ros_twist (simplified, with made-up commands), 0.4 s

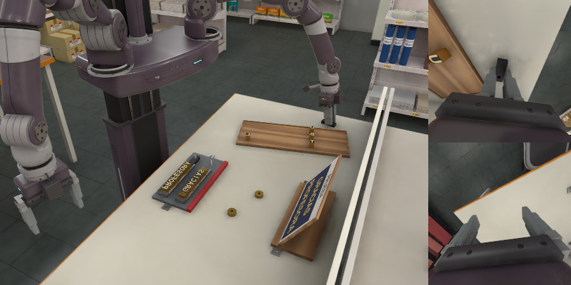R 293 -520 174, -1 1 -100, 0 100 1, 94. L 441 496 21, 20 1 -98, -7 100 -1, 20. Base. Camera 945 -686 751, -57 59 -57, 73 69 -2

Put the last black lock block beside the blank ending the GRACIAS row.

right_twist: {linear: {x: 0.000, y: 0.000, z: 0.000}, angular: {x: 0.00, y: 0.00, z: 0.00}}
right_gripper: {position: 0.094}
left_twist: {linear: {x: 0.000, y: -0.001, z: 0.004}, angular: {x: 0.00, y: 0.00, z: 0.00}}
left_gripper: {position: 0.042}
cmd_vel: {linear: {x: 0.000, y: 0.000}, angular: {z: 0.000}}
